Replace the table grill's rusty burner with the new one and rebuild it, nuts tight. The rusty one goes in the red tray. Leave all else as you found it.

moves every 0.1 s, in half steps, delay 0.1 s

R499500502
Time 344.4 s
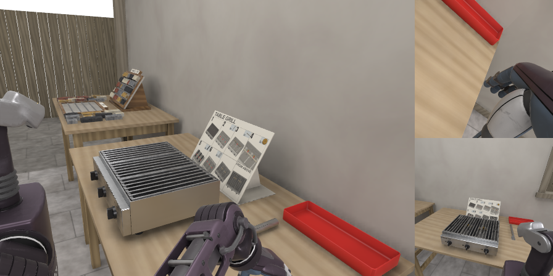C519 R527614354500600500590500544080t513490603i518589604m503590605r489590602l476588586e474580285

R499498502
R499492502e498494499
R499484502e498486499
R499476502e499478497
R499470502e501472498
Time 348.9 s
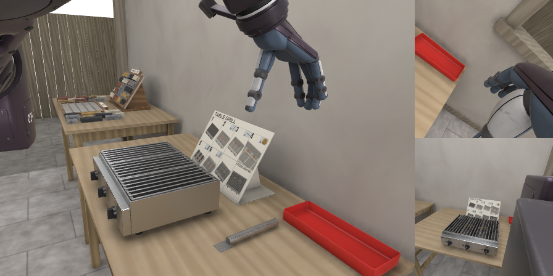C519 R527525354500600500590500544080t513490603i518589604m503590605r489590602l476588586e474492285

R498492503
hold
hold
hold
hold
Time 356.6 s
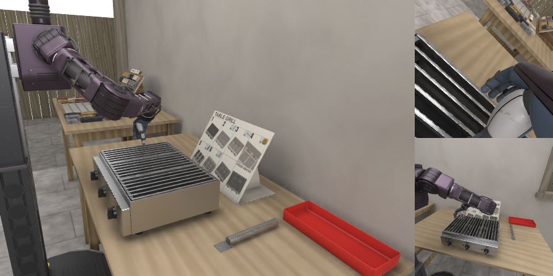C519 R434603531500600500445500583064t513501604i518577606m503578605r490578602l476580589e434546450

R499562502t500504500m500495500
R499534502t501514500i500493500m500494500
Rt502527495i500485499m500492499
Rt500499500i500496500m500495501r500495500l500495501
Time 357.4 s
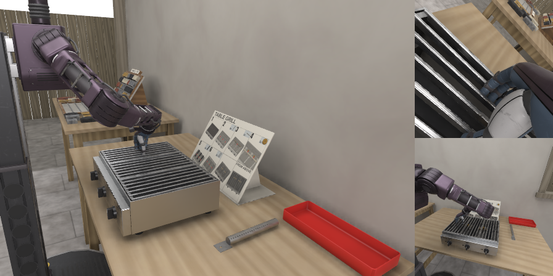C519 R434613531500600501446499584049t513509604i518571605m503571605r490570602l477570592e431551452

Rr500494499
Ri499477496m500489498r500494499l500498500
Rt504540486i500477496
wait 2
R498498503
R498490503
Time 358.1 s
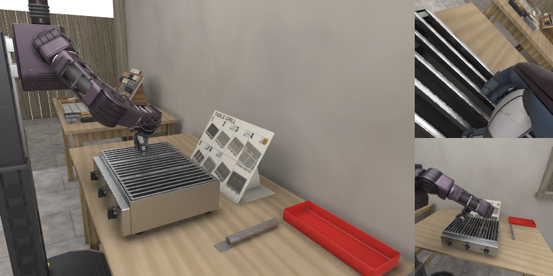C519 R434613531500600501446499584047t513511605i518571605m503571605r489570602l477567592e431551452

R498480503
R498470503
R499472502
R497482501
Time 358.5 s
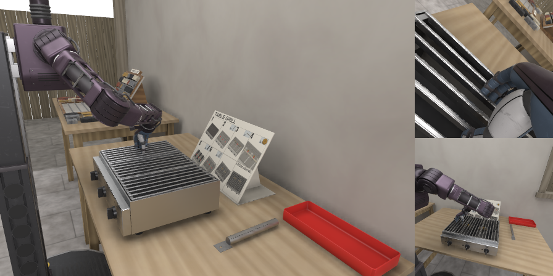C519 R434611531500600500445500584047t513511605i518571605m503571605r489570602l477567592e432550452

R497484501
hold
hold
R496470502
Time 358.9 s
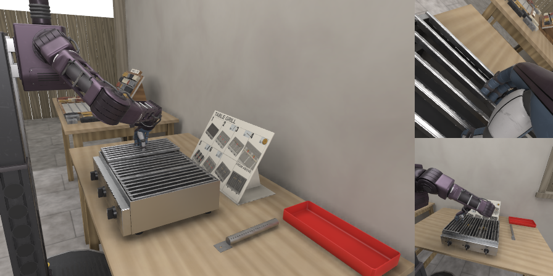C519 R434609531500600500446500584047t514511605i518571605m503571605r489570602l477567592e432549451

R494448506
R483442527
R468456551
R456472574t502540485m501489498r501494500
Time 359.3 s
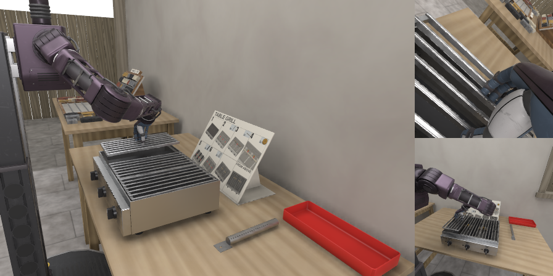C519 R433602532500600500446500584047t514511605i518571605m503571605r489570602l477567592e433548452

R450486584
R445492588
R445494588
R446496587
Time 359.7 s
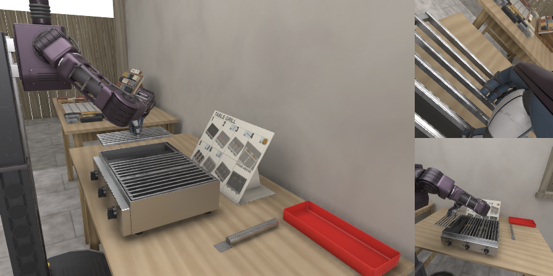C519 R424600549500600499446500584047t514512605i518571605m503571605r490570602l477567592e436555465

R446500587
R448512583
R449526582
R453540577
